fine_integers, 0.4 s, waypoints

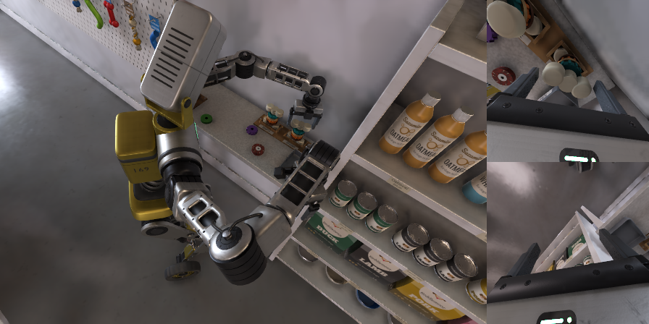R 365 -289 260, 0 0 -100, 0 100 0, 110. L 583 111 112, 0 0 -100, 96 -29 0, 102. Base. Camera 53 -572 925, 23 53 -81, 96 -25 11
36496,-28933,26014,18,31411,5,11000,58333,11101,11206,25252,18653,-29,10202,0,0,0

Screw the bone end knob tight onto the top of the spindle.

36508,-28932,26019,19,31411,4,11000,58332,11102,11207,24154,20047,-32,10365,-29,1,-3
